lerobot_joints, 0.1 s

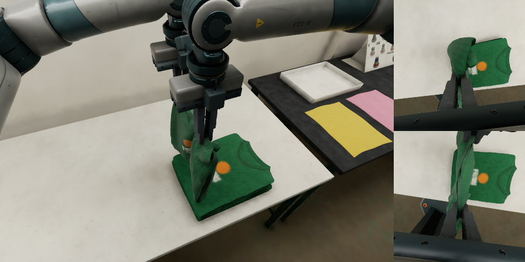R joints 106 20 -89 122 -73 88 -101, 435 -17 382, 0 0 -100, 39 -92 0, 11. L joints 97 20 -82 100 98 -99 -76, 572 38 382, 0 0 -100, 39 -92 0, 8. Torso joints 814. Base. Head 0 48. Camera 136 0 737, 67 0 -75, 0 -100 0
{"right_j1.pos": 106.5, "right_j2.pos": 19.8, "right_j3.pos": -88.9, "right_j4.pos": 121.8, "right_j5.pos": -73.5, "right_j6.pos": 87.5, "right_j7.pos": -101.0, "right_grip.pos": 9, "left_j1.pos": 97.1, "left_j2.pos": 20.5, "left_j3.pos": -82.0, "left_j4.pos": 99.9, "left_j5.pos": 98.2, "left_j6.pos": -99.3, "left_j7.pos": -76.4, "left_grip.pos": 6, "t1.pos": 814.0, "forward.pos": 0.0, "left.pos": 0.0, "turn_left.pos": 0.0, "pan.pos": 0.0, "tilt.pos": 48.0}

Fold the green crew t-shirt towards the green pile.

{"right_j1.pos": 106.5, "right_j2.pos": 19.8, "right_j3.pos": -88.9, "right_j4.pos": 121.8, "right_j5.pos": -73.5, "right_j6.pos": 87.6, "right_j7.pos": -101.1, "right_grip.pos": 5, "left_j1.pos": 97.1, "left_j2.pos": 20.5, "left_j3.pos": -82.0, "left_j4.pos": 100.0, "left_j5.pos": 98.2, "left_j6.pos": -99.3, "left_j7.pos": -76.3, "left_grip.pos": 4, "t1.pos": 814.0, "forward.pos": 0.0, "left.pos": -0.1, "turn_left.pos": 0.0, "pan.pos": 0.0, "tilt.pos": 48.0}
